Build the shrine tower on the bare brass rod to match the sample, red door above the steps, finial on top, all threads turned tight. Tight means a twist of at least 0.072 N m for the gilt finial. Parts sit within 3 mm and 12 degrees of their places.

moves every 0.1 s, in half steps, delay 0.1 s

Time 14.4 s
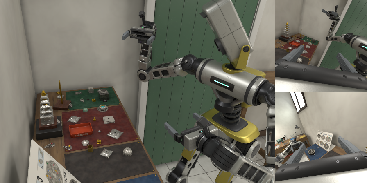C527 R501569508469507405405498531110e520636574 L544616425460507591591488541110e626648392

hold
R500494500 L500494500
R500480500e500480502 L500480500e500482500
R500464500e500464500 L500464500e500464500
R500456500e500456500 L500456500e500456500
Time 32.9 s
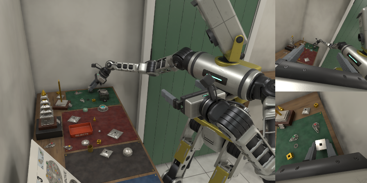C527 R430678600436575486478500598029e533631583 L536576410460507591591488540110e608623374

R535428478
R559438464
R575452455500500500500
R583462451
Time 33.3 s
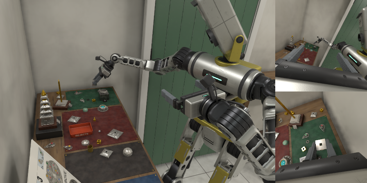C527 R442664593436576487479499598029e548631588 L536576410460507591591488540110e608623374

R586476448e583524497
R588492446
R588508446
R588522448
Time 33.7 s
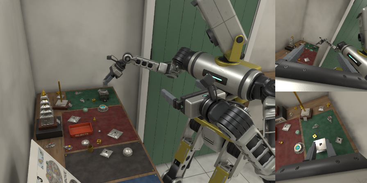C527 R463662580436575487479499598029e567636586 L536576410460507591591488540110e608623374

R583532449
R578538452
R564532461
R545524470
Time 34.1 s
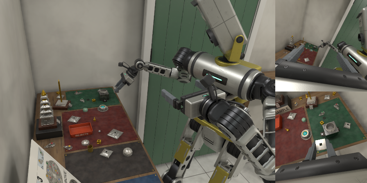C527 R478668571436575486479500598029e584640579 L536576410460507591591488540110e608623374

R527514482
R512506493
hold
hold
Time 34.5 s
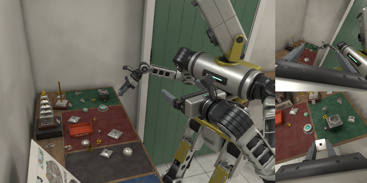C527 R481670569436576486479500598029e588640577 L536576410460507591591488540110e608623374

hold
B500500505
B500500513
B500500523
R499500498 B500500532
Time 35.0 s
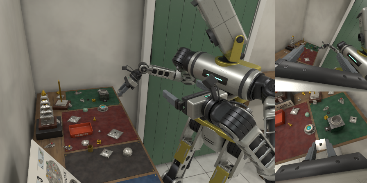C527 R479670566436576484476500597029e584640577 L538576409458507590590488543110e613623374

B500500541
L502500499 B500500549
B500500556
B500500562
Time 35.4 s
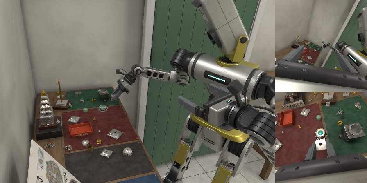C527 R470670548439576476463500593029e572641572 L550576400446507584583488555110e630623376

B500500567
R500500498 B500500572
B500500576
B500500578
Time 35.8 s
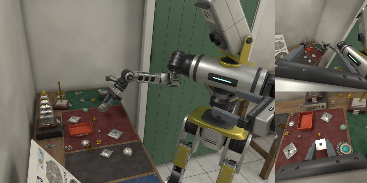C527 R460670513447576462442500581029e554641563 L573576389427507568567488573110e654623384

B500500579
B500500579
B500500579
B500500576
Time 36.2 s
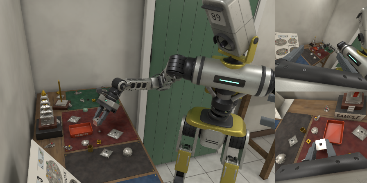C527 R458670481456576452426500567029e538641548 L596576384414507551550488586110e678623399

B500500573
B500500568
B500500563
B500500557
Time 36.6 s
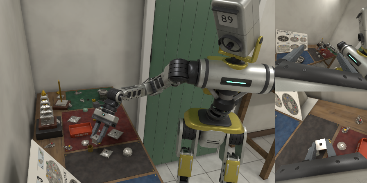C527 R464670449468576443413500549029e527641532 L619576385405507531530488595110e696623416

B500500550
B500500542
R498500501 B500500533
L498500500 B500500524
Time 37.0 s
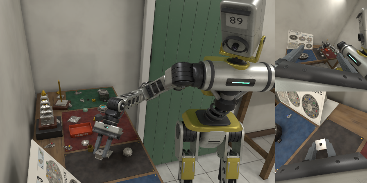C527 R471670429476576439407500536029e522641521 L634576388402507517516488598110e705623428

B500500515
R500500502 L498500500
B495500494
B487501480
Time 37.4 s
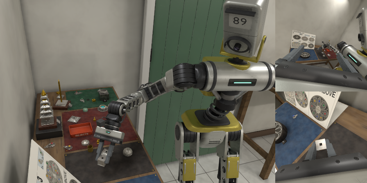C527 R473670424479576438405500533029e522641520 L638577388401507513513488598110e706623431

B478501466
R499498504 L497498503 B471501454
B464501444
R499500504 B459502436
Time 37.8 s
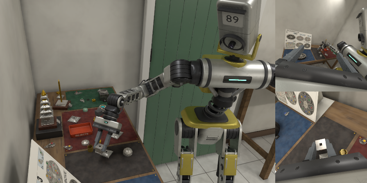C527 R465670456470576442411500545029e526640544 L622577398404507527526488596110e696623430

B455503431
B454504428
L500500500 B454503428
B456503431
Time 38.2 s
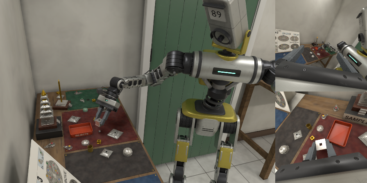C527 R461670509458575449423500564029e540640580 L602576417412507548547488588110e681623432

B459502436
B465502444
L502500499 B472502455
B479501467
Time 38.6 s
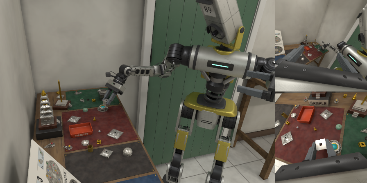C527 R465670546451575457434500575029e556640606 L589576434421507561560488579110e670623436

B488500481
R499500496
L501502496
hold
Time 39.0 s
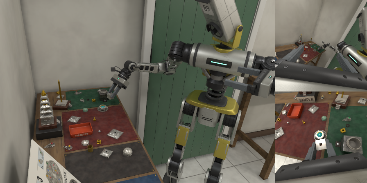C527 R468670557449575459438500578029e560640611 L587576439424507565564488576110e668623437

hold
hold
hold
R484490498500506500500
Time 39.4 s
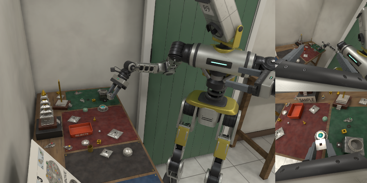C527 R468670557449576459438500578029e559640611 L587576438424507564564488576110e668623437

R464480495500512500500
R440466493500518500500
R420456490500524500500
R410448489500528500500
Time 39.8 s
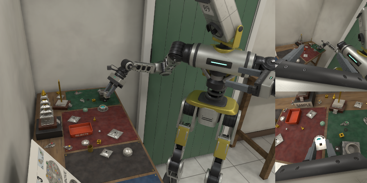C527 R458664555445576465446500584029e546642608 L587576438424507564564488576110e668623437

R405446490500530500500
R404444488500532500500
R404444488502532500500
R404444488501530502500
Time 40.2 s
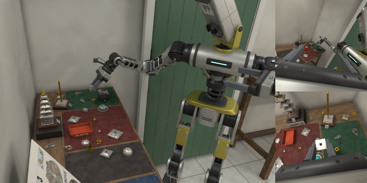C527 R437652553439576478467501595029e523637601 L587576438424507564564488576110e668623437

R406446488500530502500
R410448489500530500500
R418452491500528500500
R438462492500520502500
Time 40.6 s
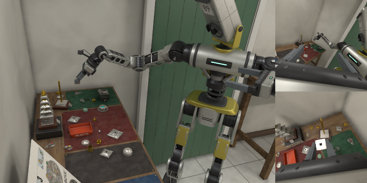C527 R416640550435576493490500599029e504624592 L587576438424507564564488576110e668623437

R462476496500512502500
R480490497500506500500
R490496498
hold
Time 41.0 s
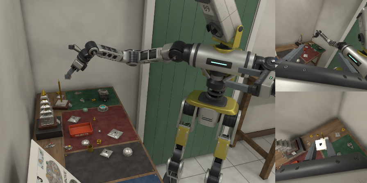C527 R408636550435576499499500600029e499619589 L587576438424507564564488576110e668623437

hold
hold
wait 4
R500500498
hold
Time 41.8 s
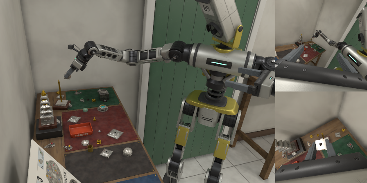C527 R408636549435576499498500600029e500619589 L587576438424507564564488576110e668623437

hold
R500500500
hold
R498500501
R487502503
R472504503502502499500
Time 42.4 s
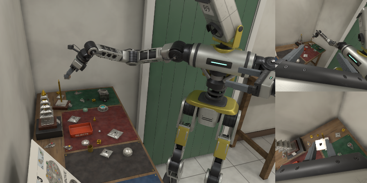C527 R407636550435576499498500600029e499618589 L587576438424507564564488576110e668623437

R454506503
R443508506501502496500
R451508506
R467508506
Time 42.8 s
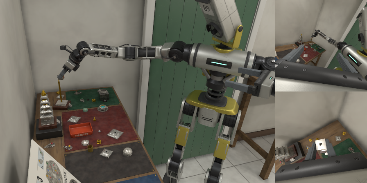C527 R396638551437577501500499600029e493608585 L587576438424507564564488576110e668623437

R485510502
R496510501500500500500
R500512500
R500514500
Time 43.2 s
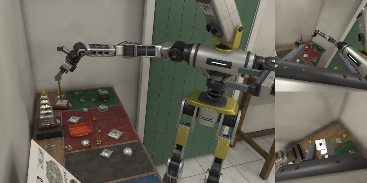C527 R394640551437577501500499600029e493606584 L587576438424507564564488576110e668623437

R500518500
R500522500
R502532500
R502544500
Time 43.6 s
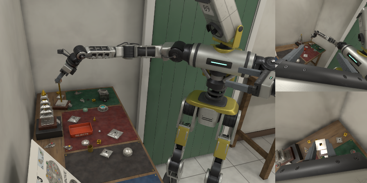C527 R395645551437577501500499600029e493608584 L587576438424507564564488576110e668623437

R500562502e502510500
R500572502e501514496
R502580500
R502584500
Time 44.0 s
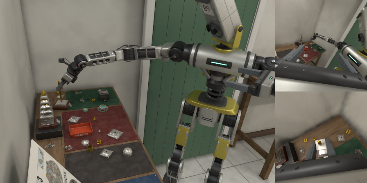C527 R395661551437577501500499600029e494612583 L587576438424507564564488576110e668623437

R501574502
R502558500
R502540500
R500528500
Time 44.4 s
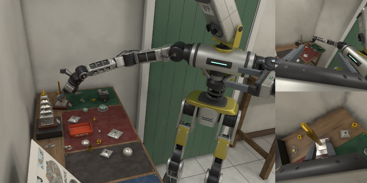C527 R395674552437577501500499600029e495618580 L587576438424507564564488576110e668623437

R500516500
R500508500
hold
hold
R500504502500500500517
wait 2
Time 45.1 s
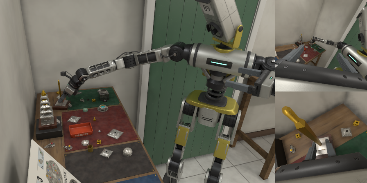C527 R395676552436577500500500600029e495619579 L587576438424507564564488576110e668623437

hold
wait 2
R500502500
hold
R502496500
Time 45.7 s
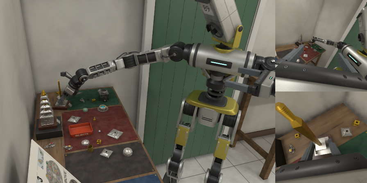C527 R395677552437577501500499600046e495620579 L587576438424507564564488576110e668623437

R510492501
R521484499500500500530
R535474499e514488541
R546468499e521494547
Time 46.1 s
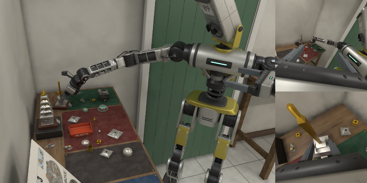C527 R398674552436577501500499600063e497617586 L587576438424507564564488576110e668623437

R541472502
R529480501
R515490500
hold
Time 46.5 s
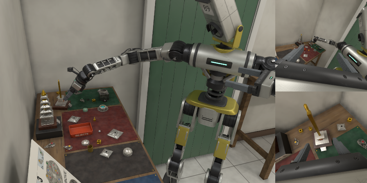C527 R406668552436577501500499600076e500617592 L587576438424507565564488576110e668623437

hold
hold
R500500498
R505500489500496500500
R516500471500490498500
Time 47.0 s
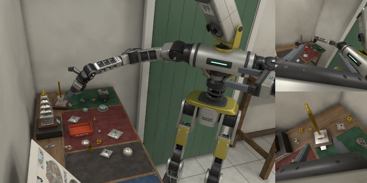C527 R407668551436577500499499600076e500617592 L587576438424507564564488576110e668623437

R528502454499484498500
R541500436498476500500
R555496421498470500500e511516507
R570490411496464499500e513518507
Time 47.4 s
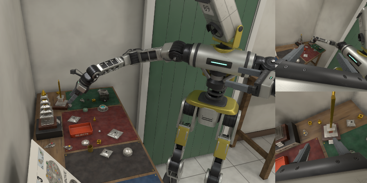C527 R416668537438578489482500598076e502619593 L587576438424507564564488576110e668623437

R583486404496460499500e515518508
R595482403496458501500e515518508
R605476403495456503500e516516510
R614468410495454503500e518518511
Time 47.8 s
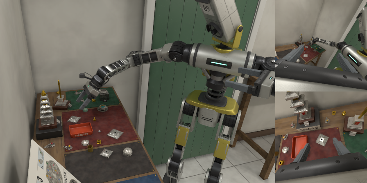C527 R436664516444576467452502588076e505623595 L587576438424507565564488576110e668623437

R620462419495454505500e520518511
R619460429492456506500e520518511
R614460441492458506500e518514511
R607462453494462507500e516514508
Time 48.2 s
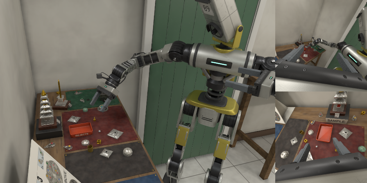C527 R465654499456571445423503564076e509627597 L587576438424507565564488576110e668623437

R598464465494468507500
R583468476494474507500
R562474483497480505500
R542484488497486503500
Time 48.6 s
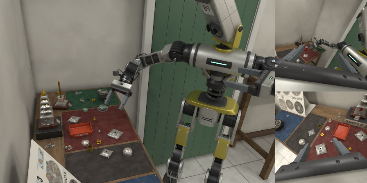C527 R481648494463568436414501551076e512628599 L587576439424507565564488576110e668623437

R522492493498492501500
hold
R500500500500498500500
hold
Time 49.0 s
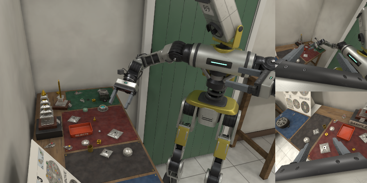C527 R484647494465567434412500547076e512628599 L587576438424507564564488576110e668623437

hold
R500512502
R500528502500502500500
R500548500
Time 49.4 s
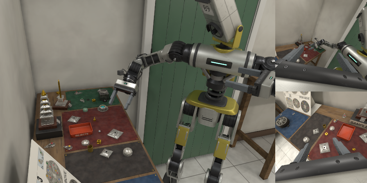C527 R484650494465567434412500547076e514630599 L587576438424507564564488576110e668623437

R500562500
R500570500
R500570500
R500552500
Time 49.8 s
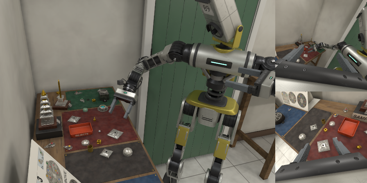C527 R483665494464567435412500548076e519635600 L587576438424507564564488576110e668623437

R502532500
R502516500
R500506502
hold
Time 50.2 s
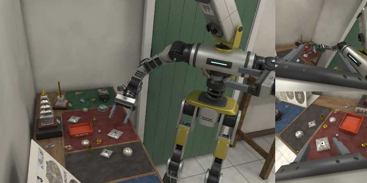C527 R484669494465567434412500548076e521636600 L587576438424507564564488576110e668623437

R500502500
hold
hold
hold
R498508493
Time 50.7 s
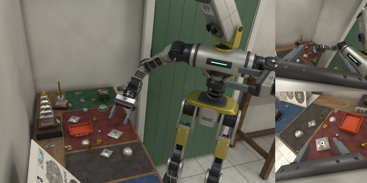C527 R484669494465567434412500548076e521636600 L587576438424507564564488576110e668623437

R493520486
R489534477500498500500
R487544472e486514474
R491548479
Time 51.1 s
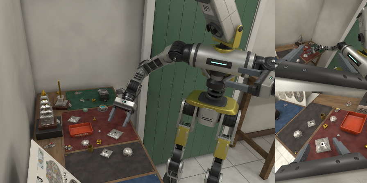C527 R482675490465567434412500547076e519639595 L587576438424507564564488576110e668623437

R496544491
R499532498
R500522500
R500512500
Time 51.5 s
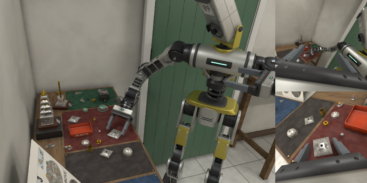C527 R481683488465567434412500547076e520642593 L587576438424507564564488576110e668623437

R500506500
hold
hold
hold
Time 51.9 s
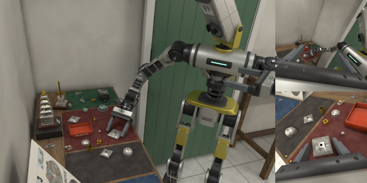C527 R481685488465567434412500547076e520643593 L587576438424507564564488576110e668623437

R500500500502500500474
hold
hold
hold
R500490500
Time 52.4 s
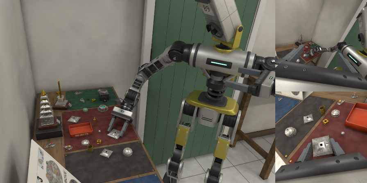C527 R481685488465567435412500547059e520643593 L587576438424507564564488576110e668623437

R500476500
R495454503
R486432507500504500500
R467426516500512500500e479472509
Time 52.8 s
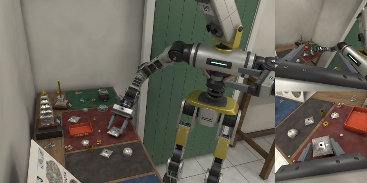C527 R480677488465567435412499547059e518639594 L587576438424507564564488576110e668623437

R443432529500522500500e484478506
R426442539500530500500e489486503
R417448543500534500500e488490499
R414450544500534500500e487492495
